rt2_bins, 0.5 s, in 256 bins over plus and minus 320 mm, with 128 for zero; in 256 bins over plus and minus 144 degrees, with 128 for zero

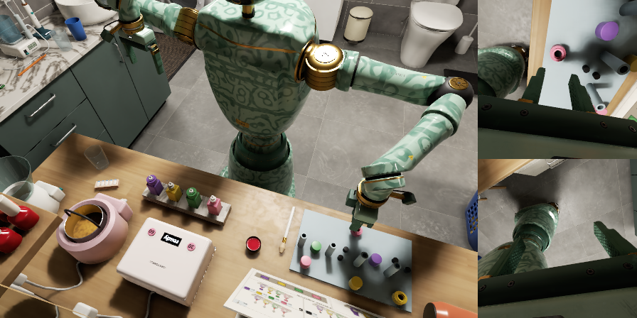R 288 -281 284, 0 0 -100, 0 -100 0, 110. L 347 491 84, 0 1 -100, 98 20 0, 39. Base. Camera 792 431 805, -50 -36 -79, -54 84 -4

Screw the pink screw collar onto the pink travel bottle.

0 128 128 128 128 128 128 0 125 135 118 128 128 133 165 128 128 128
